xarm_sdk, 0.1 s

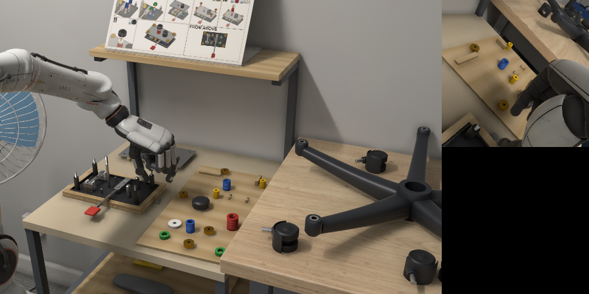R 576 -85 78, 2 -5 -100, 39 -92 5, 25, tips 22 34 176, 23 98 178, 8 62 106, -15 57 94, -30 55 85. Base. Camera -494 -785 785, 81 39 -44, 43 -90 1
arm.set_servo_cartesian([576.4, -85.1, 78.4, 177.0, -0.2, 22.7])
arm.set_gripper_position(157)
arm.move_thumb(21.8, 33.6, 176.4)
arm.move_index(22.6, 98.0, 178.2)
arm.move_middle(8.0, 62.2, 105.9)
arm.move_ring(-14.5, 57.0, 94.1)
arm.move_little(-30.0, 55.4, 84.7)
base.move(0.0, 0.0, 0.0)

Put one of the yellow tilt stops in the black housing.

arm.set_servo_cartesian([601.2, -137.1, 72.7, 178.0, -0.7, 37.2])
arm.set_gripper_position(158)
arm.move_thumb(21.7, 34.0, 176.3)
arm.move_index(22.3, 98.1, 178.2)
arm.move_middle(7.9, 62.0, 105.8)
arm.move_ring(-14.7, 57.1, 94.2)
arm.move_little(-30.4, 56.0, 84.5)
base.move(0.0, -0.1, 0.0)
